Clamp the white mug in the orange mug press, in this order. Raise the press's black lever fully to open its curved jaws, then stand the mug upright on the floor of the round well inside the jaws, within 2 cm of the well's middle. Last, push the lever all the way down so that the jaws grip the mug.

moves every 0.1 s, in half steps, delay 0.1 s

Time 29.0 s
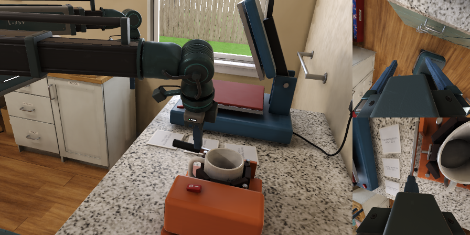C525 R517589402510594534473535410000e485530381 L460593518500600501512501401080e437530508

R498506502489500502500
R498506502489500504500
R498504502489500504500
R498504502491500502500
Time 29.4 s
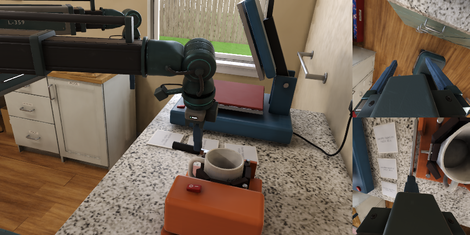C525 R517591402508596526472527408000e486530385 L460593518500600501512501401080e437530508

R498502500491500502500
R500502500491500502500
R500502502491500502500
R500500502494500501500
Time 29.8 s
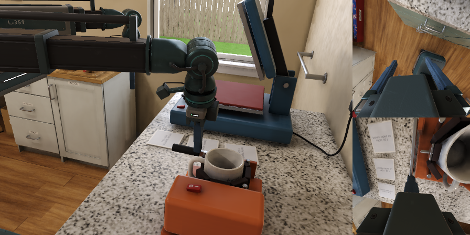C525 R517592402506598519472520406000e487530389 L460593518500600501512501401080e437530508

R500500502494500501500
R500500502493500503500
R498498500500500500500
R498498500502500498500
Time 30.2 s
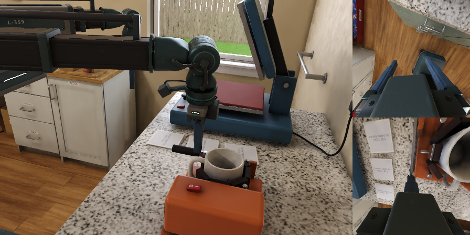C525 R517592402504599514471515405000e489530392 L460593519500600501512501401080e437530508

hold
R498498500
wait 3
R498490500498500502500e501492504 L498490500e500492500
R498476500e501478504 L498476500e500478500
R498460500e500464500 L498460500e500464500
